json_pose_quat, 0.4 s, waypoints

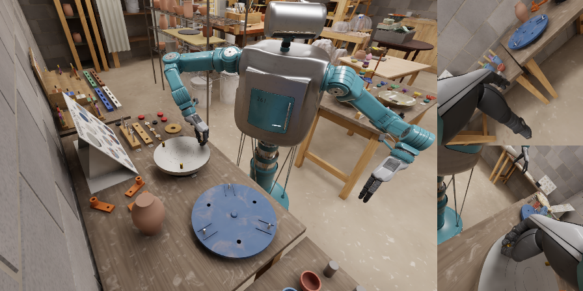R 367 -230 91, 0 0 -100, 25 97 0, 2, tips 16 37 124, 24 54 125, 6 56 125. L 319 460 113, 0 0 -100, -92 39 0, 96, tips 15 12 123, 21 -106 124, 4 -106 125. Base. Camera 1059 223 706, -70 -37 -61, -48 87 3
{"right": {"position": [0.367, -0.230, 0.091], "rotation": [0.001, -0.124, -0.992, 0.002], "gripper": 0.002, "thumb": [0.016, 0.037, 0.124], "index": [0.024, 0.054, 0.125], "middle": [0.006, 0.056, 0.125]}, "left": {"position": [0.319, 0.460, 0.113], "rotation": [0.002, -0.553, 0.833, -0.001], "gripper": 0.096, "thumb": [0.015, 0.012, 0.123], "index": [0.021, -0.106, 0.124], "middle": [0.004, -0.106, 0.125]}, "base": [0.000, 0.000, 0.000]}

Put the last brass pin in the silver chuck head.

{"right": {"rotation": [-0.002, -0.129, -0.992, -0.001], "gripper": 0.003, "thumb": [0.016, 0.036, 0.124], "index": [0.024, 0.055, 0.125], "middle": [0.006, 0.057, 0.125]}, "left": {"position": [0.319, 0.460, 0.114], "rotation": [0.002, -0.556, 0.832, -0.002]}, "base": [0.000, -0.001, -0.001]}
